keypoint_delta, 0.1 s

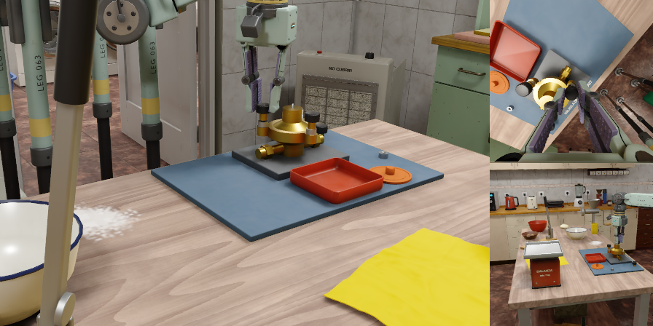R 36 257 947, 0 100 0, -94 0 35, 21. Camera 371, 1 36 93, 100 -2 0

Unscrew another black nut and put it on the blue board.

R500500500498500518502500481
